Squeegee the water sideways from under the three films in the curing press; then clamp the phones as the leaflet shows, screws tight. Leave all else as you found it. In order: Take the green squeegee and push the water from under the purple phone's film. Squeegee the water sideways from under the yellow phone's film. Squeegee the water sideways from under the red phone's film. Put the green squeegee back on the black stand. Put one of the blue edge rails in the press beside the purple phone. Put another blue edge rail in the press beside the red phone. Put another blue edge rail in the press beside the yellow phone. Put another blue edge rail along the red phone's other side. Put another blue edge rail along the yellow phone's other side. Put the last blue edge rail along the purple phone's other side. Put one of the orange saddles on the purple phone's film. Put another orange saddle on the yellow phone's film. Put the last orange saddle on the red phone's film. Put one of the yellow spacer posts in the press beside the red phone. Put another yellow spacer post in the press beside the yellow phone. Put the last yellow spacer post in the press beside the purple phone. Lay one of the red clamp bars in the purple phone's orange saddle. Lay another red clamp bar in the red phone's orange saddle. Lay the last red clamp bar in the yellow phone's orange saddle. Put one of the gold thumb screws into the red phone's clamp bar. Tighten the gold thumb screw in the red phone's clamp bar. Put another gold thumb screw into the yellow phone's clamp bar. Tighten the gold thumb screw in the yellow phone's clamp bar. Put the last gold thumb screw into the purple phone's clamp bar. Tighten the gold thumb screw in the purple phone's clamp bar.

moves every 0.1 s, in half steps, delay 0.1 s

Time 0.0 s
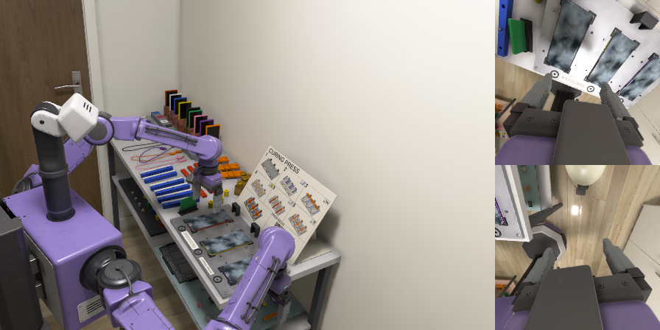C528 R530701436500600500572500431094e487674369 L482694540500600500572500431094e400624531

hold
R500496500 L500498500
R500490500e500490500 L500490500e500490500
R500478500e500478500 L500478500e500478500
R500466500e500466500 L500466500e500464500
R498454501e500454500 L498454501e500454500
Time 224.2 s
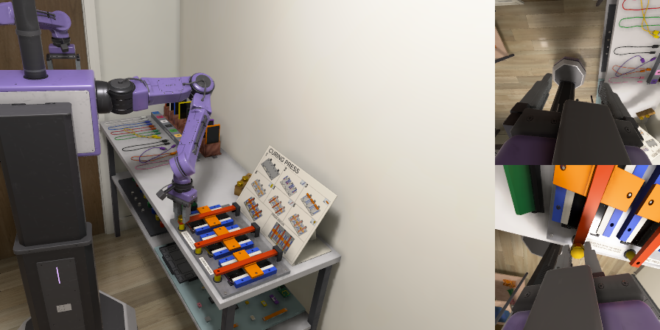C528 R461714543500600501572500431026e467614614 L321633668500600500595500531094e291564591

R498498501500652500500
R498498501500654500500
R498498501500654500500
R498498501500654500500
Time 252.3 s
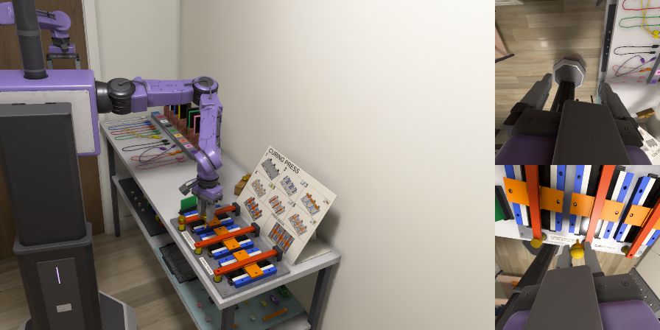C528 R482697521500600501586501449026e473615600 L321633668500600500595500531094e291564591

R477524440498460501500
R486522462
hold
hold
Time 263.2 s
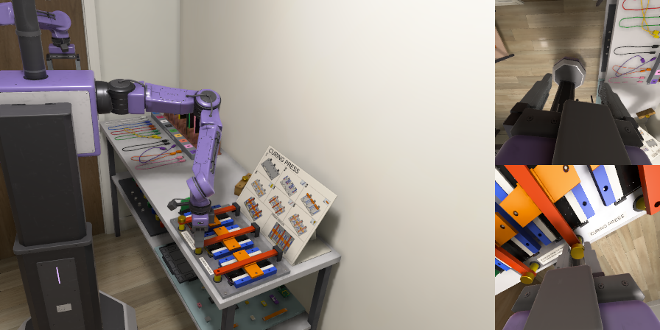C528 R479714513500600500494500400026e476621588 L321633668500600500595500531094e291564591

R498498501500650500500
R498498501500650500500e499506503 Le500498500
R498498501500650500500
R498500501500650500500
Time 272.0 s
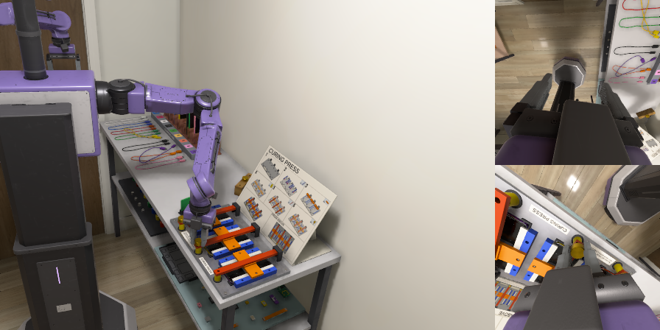C528 R479714513500600500409500541026e476620587 L321633668500600500595500531094e291565591

R500500500500650500500
R500500500500650500500
R500500500500650500500
R500500500500650500500
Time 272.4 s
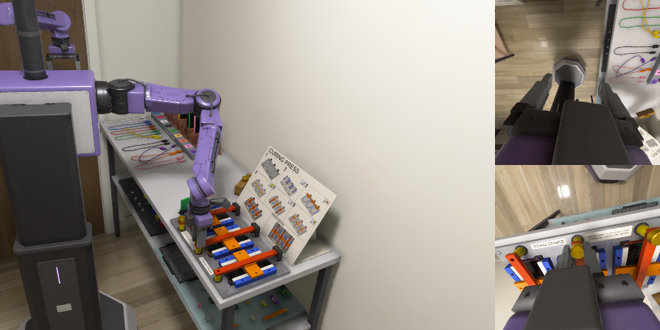C528 R479714513500600500468500595026e476620587 L321633668500600500595500531094e291565591

R500500500500650500500
R500500500500650500500
R500500500500644500500
R500500500500606500500
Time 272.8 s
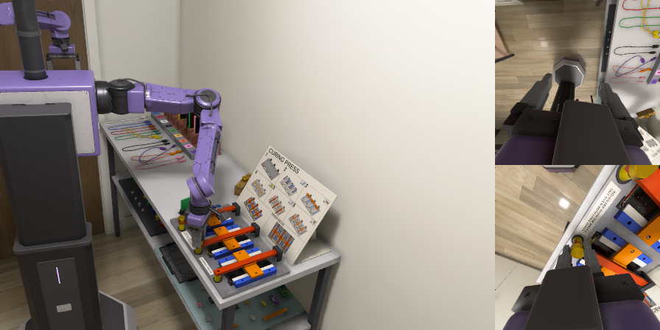C528 R479714513500600500546500589026e476620587 L321633668500600500595500531094e291565591

R500500500500562500500
hold
hold
hold
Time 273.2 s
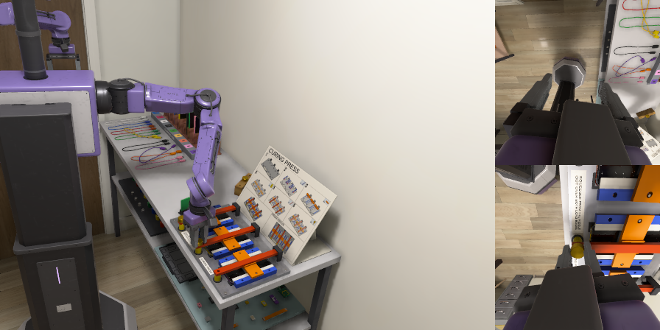C528 R479714513500600500575500566026e476620587 L321633668500600500595500531094e291565591

hold
R500500500500500500512
hold
hold
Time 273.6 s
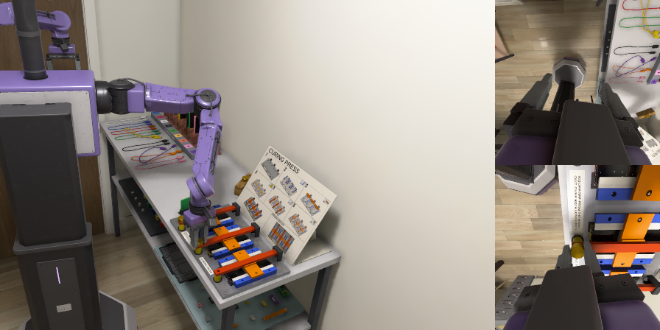C528 R479714513500600500575500566038e476620587 L321633668500600500595500531094e291565591

hold
R500498500500492500500
R500498500500456500500
R500498500500412500500
R499500498500376500500
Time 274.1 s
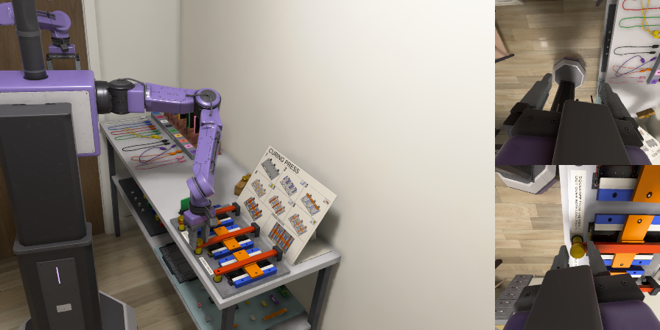C528 R479714513500600500568500574038e476620587 L321633668500600500595500531094e291565591

R499500498500358500500
R499500498500352500500
R498500501500350500500
R498500501500350500500
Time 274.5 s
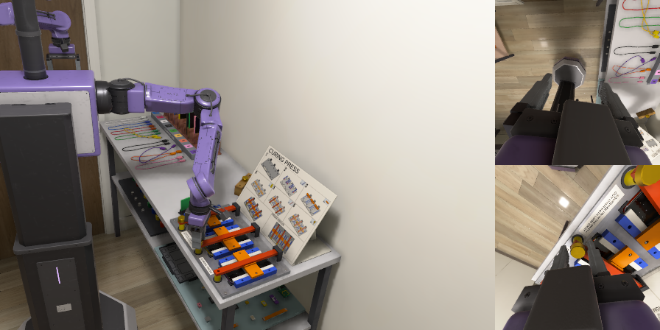C528 R479714513500600500499500600038e476620587 L321633668500600500595500531094e291565591

R498500501500350500500
R500500500500350500500
R500500500500350500500
R500500500500350500500
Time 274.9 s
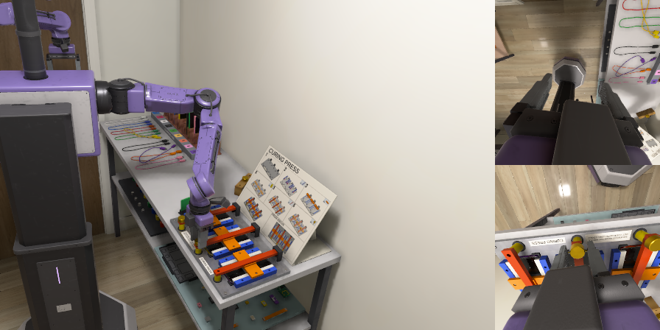C528 R479714513500600500427500568038e476620587 L321633668500600500595500531094e291565591

R500500500500350500500
R500500500500350500500
R500500500500350500500
R500498500500348500500
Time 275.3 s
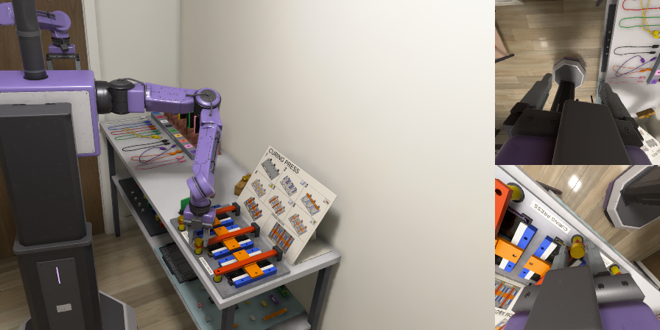C528 R479714513500600500400500494038e476620587 L321633668500600500595500531094e291565591

R500498500500348500500
R499498498500350500500
R499500498500350500500
R499500498500350500500
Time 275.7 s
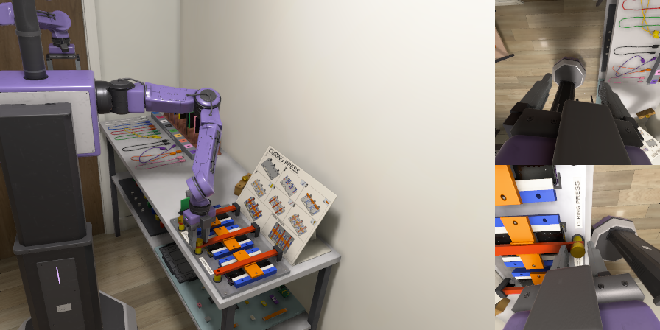C528 R479714513500600500436500423038e476620587 L321633668500600500595500531094e291565591

R500500500498350501500
R500500500498350501500
R500500500498350501500
R500500500500350500500
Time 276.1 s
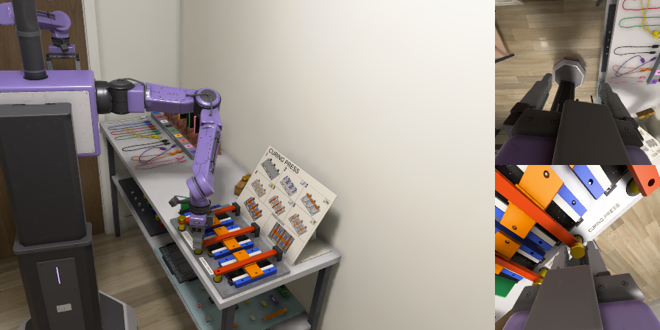C528 R479714513500600500512500401038e476620587 L321633668500600500595500531094e291565591

R500500500500350500500
R500500500500350500500e496508502
R500500500500350500500
R500500500500350500500
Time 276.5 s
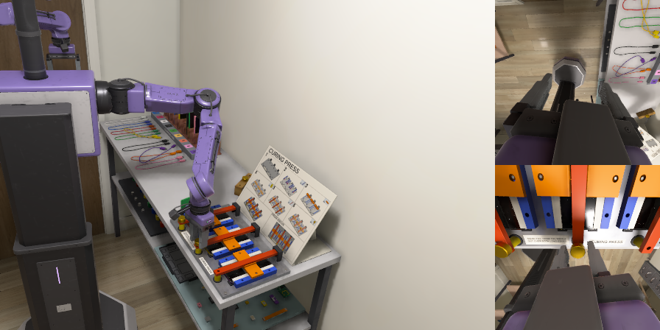C528 R479714513500600500581500441038e476620587 L321633668500600500595500531094e291565591

R500500500500356500462
R500500500500394500500
hold
R500500500500474500500
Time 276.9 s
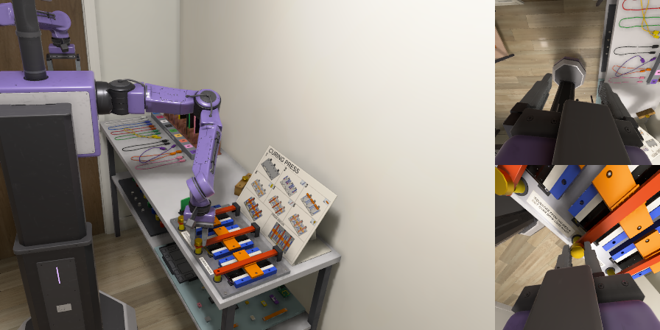C528 R479714513500600500600500508027e476621587 L321633668500600500595500531094e291565591

R500500500500500500500
R500500500500542500500
R500500500500590500500
R500500500500624500500
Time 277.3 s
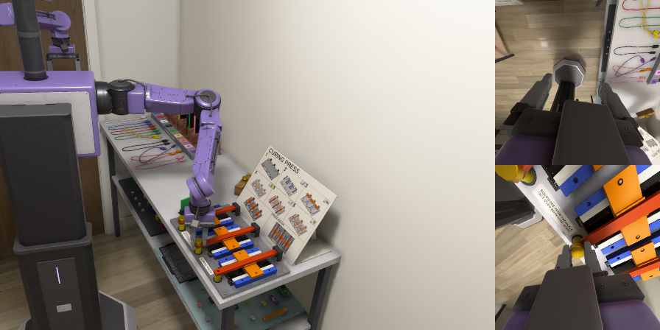C528 R479714513500600500600500503027e476620587 L321633668500600500595500531094e291565591

R500500500500642500500
R500500500500648500500
R500500500500650500500
R500500500500650500500
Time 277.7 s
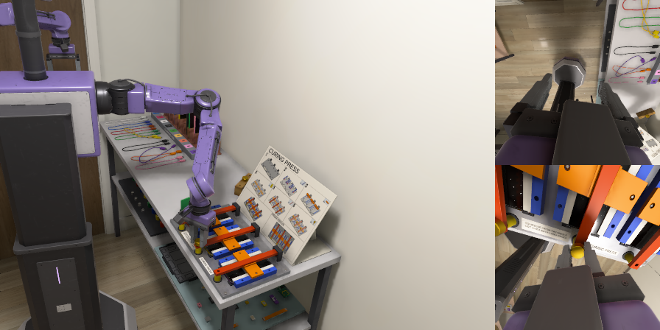C528 R479714513500600500575500434027e476620587 L321633668500600500595500531094e291565591

R500500500500650500500
R500500500500650500500
R500500500500650500500
R500500500500650500500
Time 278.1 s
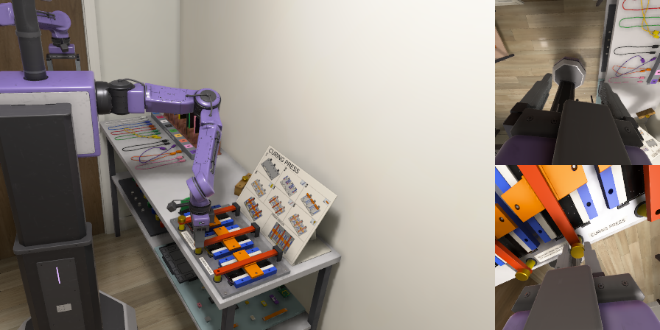C528 R479714513500600500504500400027e476620587 L321633668500600500595500531094e291565591

R500500500500650500500
R500498500500650500500
R500500500500650500500
R500500500500652500500
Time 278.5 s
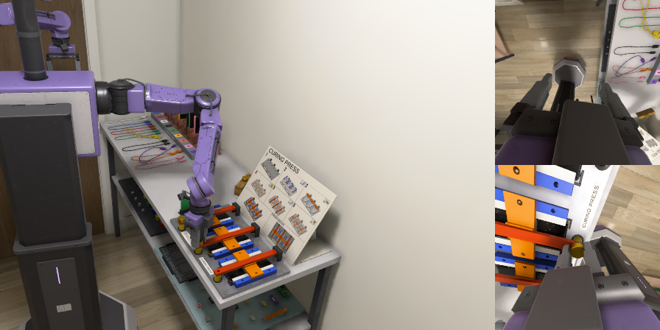C528 R479714513500600500430500428027e476620587 L321633668500600500595500531094e291565591

R500500500500652500500
R500500500500650500500
R500500500500650500500
R500500500500650500500e499506503 Le500498500
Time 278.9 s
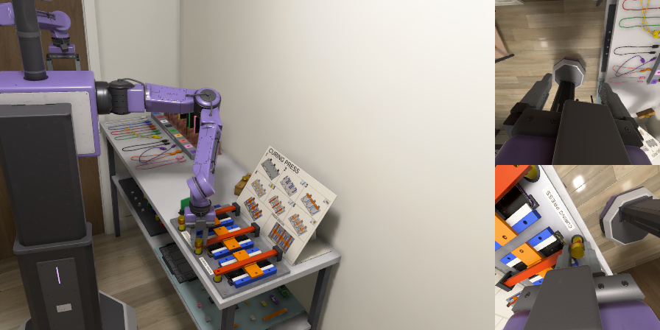C528 R479714513500600500400500502027e476619587 L321633668500600500595500531094e291565591

R500500500500650500500
R500500500500650500500
R500500500500650500500
R500500500500650500500
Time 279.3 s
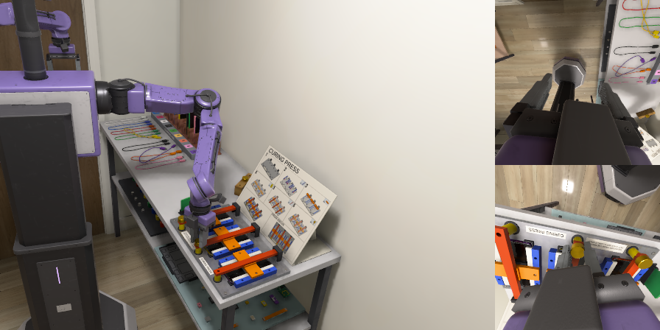C528 R479714513499600500433500574027e476620587 L321633668500600500595500531094e291565591

R500500500500652500500
R500500500500652500500
R500500500500652500500
R500500500500650500500
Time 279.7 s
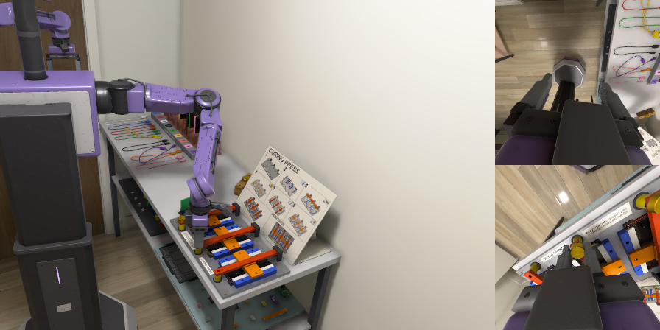C528 R479714513500600500508500600027e476620587 L321633668500600500595500531094e291565591

R500500500500642500500
R500500500500604500500
R500500500500562500500
hold
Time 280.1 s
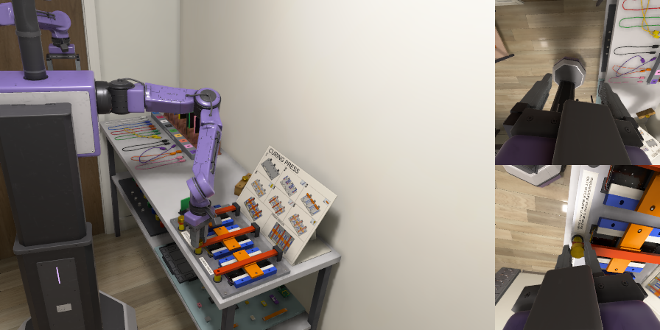C528 R479714513500600500570500571027e476619586 L321633668500600500595500531094e291565591

hold
R500500500500500500500
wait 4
R500500500500504500500
R500500500500512500500
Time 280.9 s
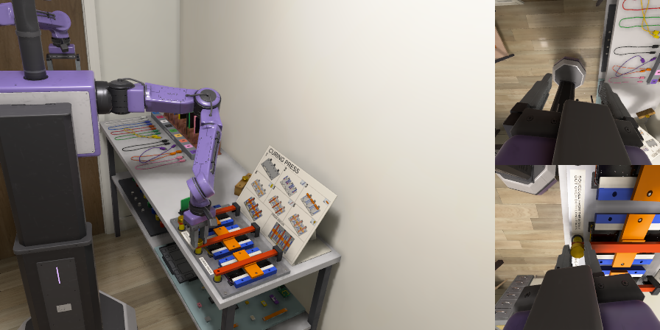C528 R479714513500600500575500566027e476619586 L321633668500600500595500531094e291565591

R500500500500518500500
R500500500500522500500
R500500500500524500500
R500500500500524500500
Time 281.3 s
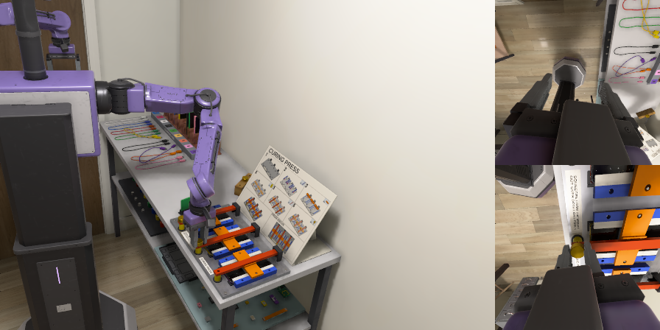C528 R479714513500600500581500559026e476619586 L321633668500600500595500531094e291565591

R500500500500524500500
R500500500500522500500
R500500500500522500500
R494502496500524500500e502490490 Le500500500
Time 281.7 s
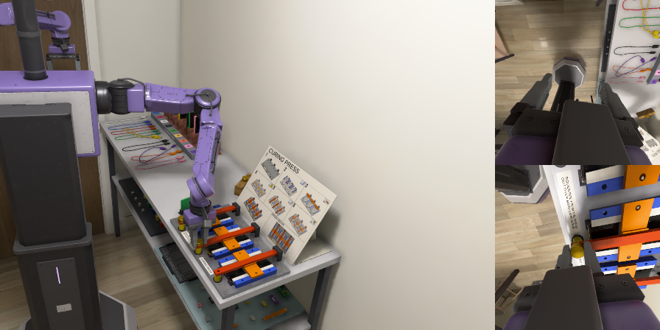C528 R479714513500600500587500549026e476619586 L321633668500600500595500531094e291565591

R494502496500526500500e503472479 Le500500500
R497500499500522500500e502462477 Le500500500
R500500500
hold
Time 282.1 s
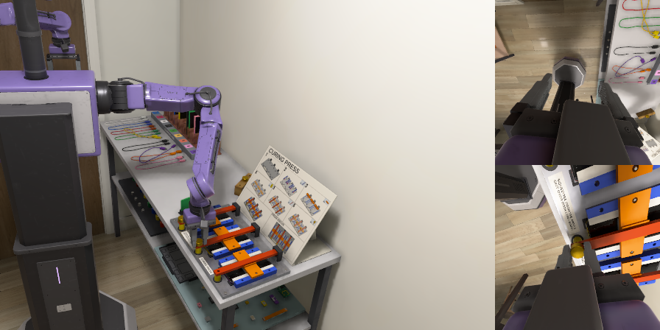C528 R479714513500600500592500540026e476615584 L321633669500600500595500531094e291565591

hold
hold
hold
hold
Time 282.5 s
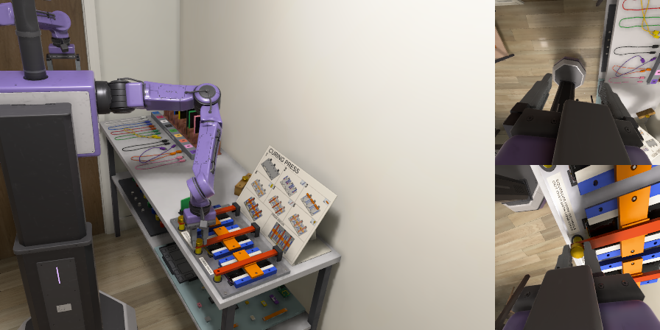C528 R479714513500600500592500539026e476614583 L321633668500600500595500531094e291565591

hold
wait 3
R500502500500502500512
hold
hold
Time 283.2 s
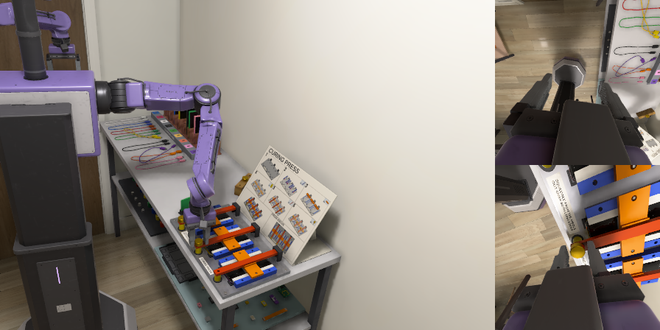C528 R479714513500600500592500538038e476614583 L321633668500600500595500531094e291565591

R500500500
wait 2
R499476498e498474496 Le500500500
R501456502e496452497
R503450516500490500500e495462522
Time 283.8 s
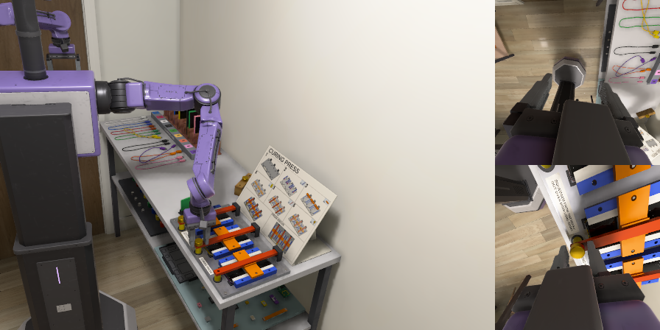C528 R479713513500600500593500538038e476612583 L321633668500600500595500531094e291565591

R505462533502482499500e493490550
R501476544500474500500e492504557 Le502500499
R500486555500462500500e490466538
R504492581500438500500e482416522
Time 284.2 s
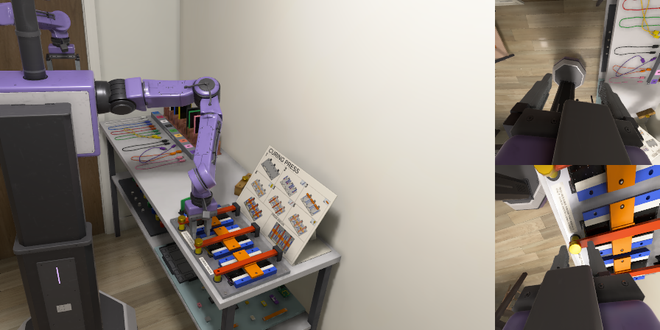C528 R479707517500600500589500546038e475609590 L321633668500600500595500531094e291565591

R510496608502416499500e472384520
R516498633502400499500e463382529
R519498649500394500500e457396534
R525498657501392502500e455412540
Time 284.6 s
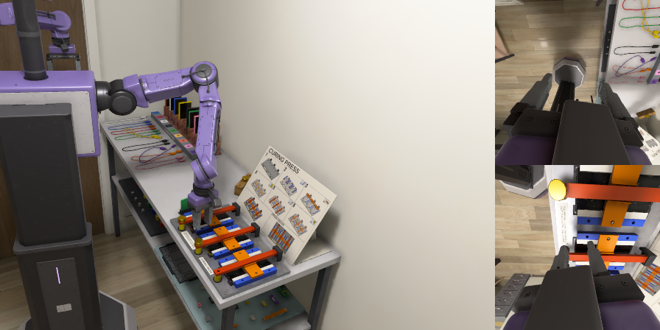C528 R481706533500600500561500579038e470591594 L321633668500600500595500531094e291565591

R531500656501392502500e456428542
R537500649501396502500e460446537
R539500639502400499500e467462536
R542500628502400499500
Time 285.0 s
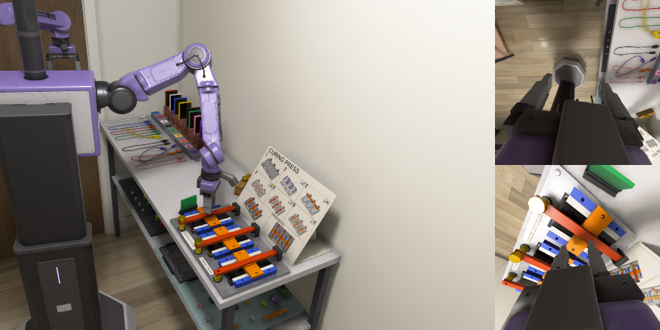C528 R485706554499600500515501599038e465583599 L321633668500600500595500531094e291565591

R546500622502396499500
R550500620500394500500
R555500622500394500500e481498534
R559498625500394500500e484506537
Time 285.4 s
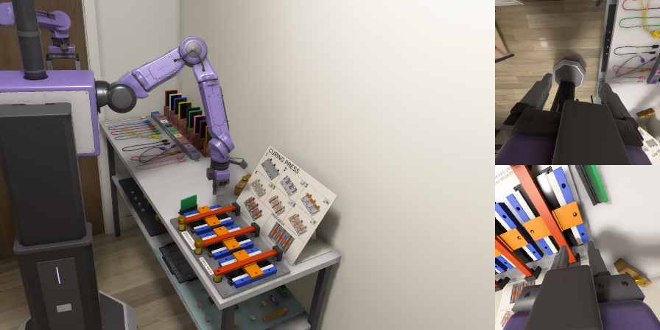C528 R493706576500600499453500588038e460579605 L321633668500600500595500531094e291564591

R561498626502394499500e489514537
R565498629502394499500
R565500629502394499500
R567500628500394500500
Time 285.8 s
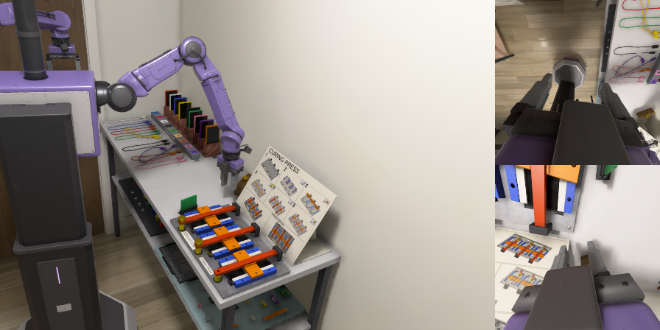C528 R503706596500600500412500548038e459582611 L321633668500600500595500531094e291565591

R563500621500394500500
R557502608500392500500e512534512
R547504593502406499500e514534506
R539510575502438499500e512536507
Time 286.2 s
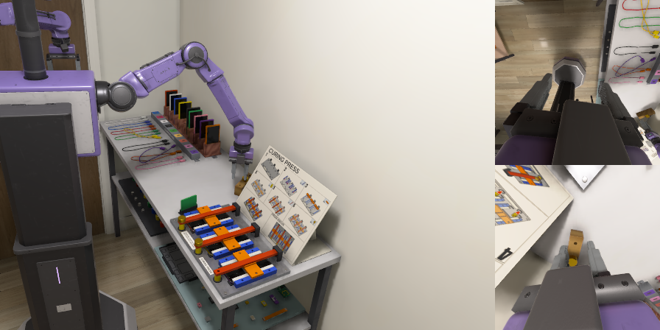C528 R513706615500600499400500491038e460587613 L321633668500600500595500531094e291564591

R528512553
R518510532
R507504514
hold
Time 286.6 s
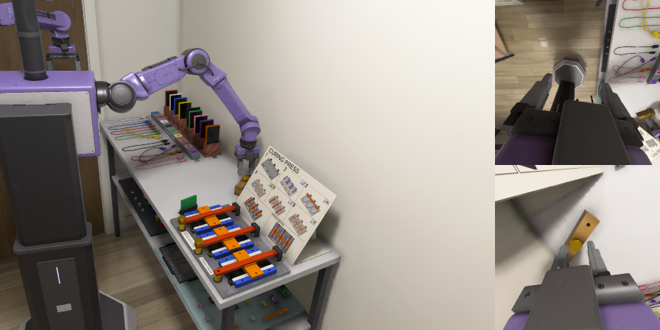C528 R517708623500600500404500472038e462591614 L321633668500600500595500531094e291565591

R501498502500500500500
R500498500
hold
hold
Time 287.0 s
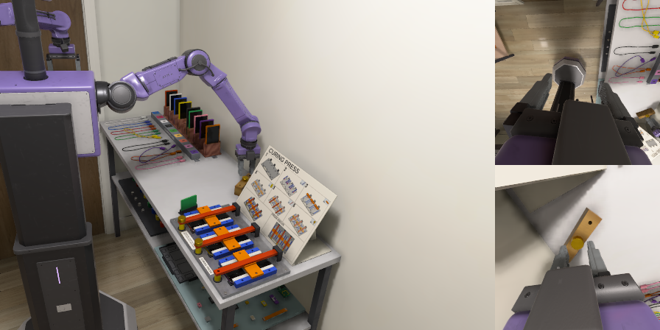C528 R517708623500600500404500472038e462591614 L321633668500600500595500531094e291565591

R499516498 Le501490502
R499530498
R499542498
R501544497
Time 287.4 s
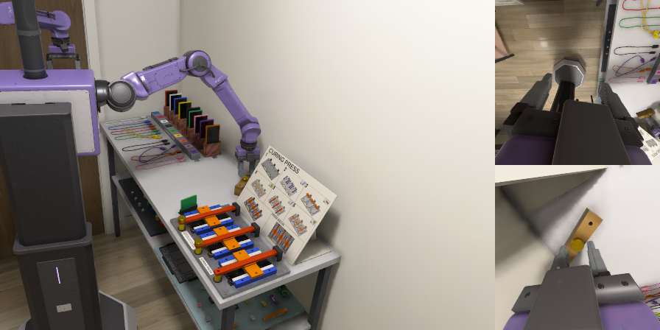C528 R517712623500600500404500472038e463593614 L321633668500600500595500531094e291564591

R500530500
R500516500
hold
hold
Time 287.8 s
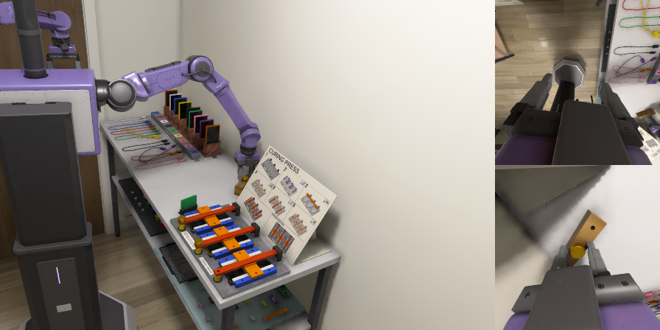C528 R517716623500600500404500472038e465596613 L321633668500600500595500531094e291564591

hold
hold
R500500500500500500462
hold
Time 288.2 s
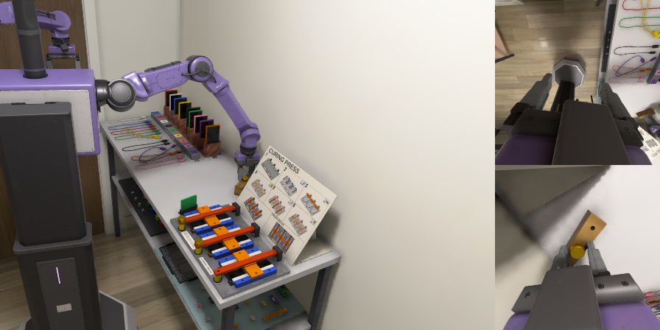C528 R517716623500600500404500472027e465596613 L321633668500600500595500531094e291564591

hold
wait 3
R500478500
R500456500
R500434500
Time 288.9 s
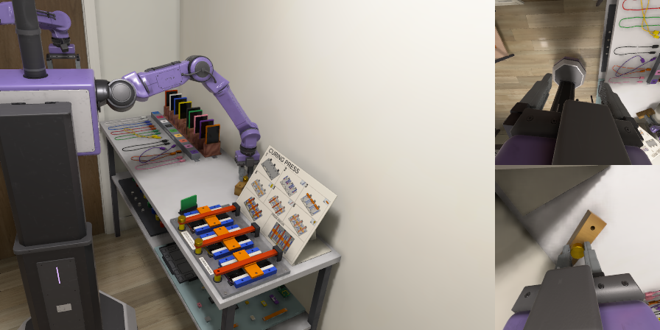C528 R518714623500600500404500472026e464594613 L321633668500600500595500531094e291564591

R497426499
R496424491
R493428481500496500500e473446500
R488442457500480500500e479448488
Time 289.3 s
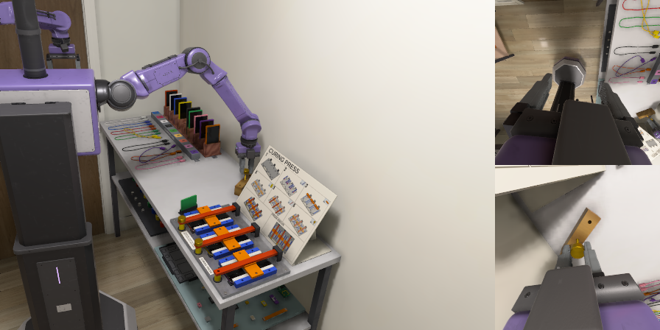C528 R517703623500600500404500472026e460586613 L321633668500600500595500531094e291564591

R478458433500460500500e487450473
R469476399500436500500e497450453
R459486371498418501500
R454494351498406501500
